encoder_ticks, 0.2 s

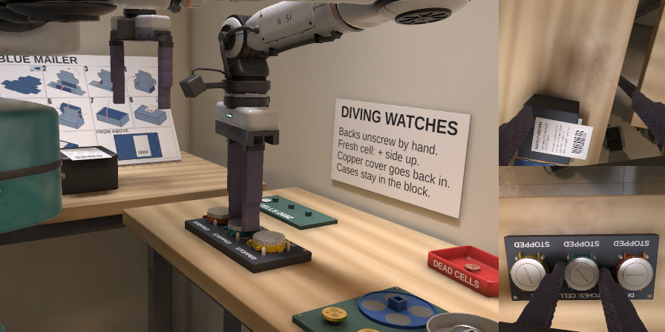R joints 93 38 -103 113 -92 79 103, 403 -142 42, 0 -1 -100, 48 88 0, 44. L joints 101 40 -91 83 98 -97 43, 526 233 181, 0 0 -100, 0 -100 0, 128. Torso joints 345. Base. Camera -191 -619 277, 77 61 -20, 62 -78 3
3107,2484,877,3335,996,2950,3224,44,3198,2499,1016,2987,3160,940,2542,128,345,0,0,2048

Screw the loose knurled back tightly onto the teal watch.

3106,2485,877,3333,998,2946,3534,34,3197,2500,1016,2987,3159,940,2542,128,346,0,0,2048
